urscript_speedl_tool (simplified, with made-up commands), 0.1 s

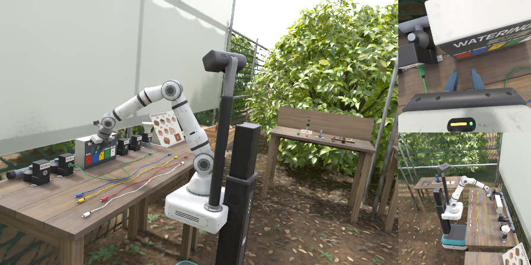R -518 512 1582, -36 91 23, 55 0 84, 30. Base. Camera 620, 2 21 98, 99 -11 0

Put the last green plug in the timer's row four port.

speedl(in_tool([0.042, 0.257, 0.011, -0.35, 0.04, 0.73]), a=5)
rq_move(185)
set_base([0.000, 0.000, 0.00])
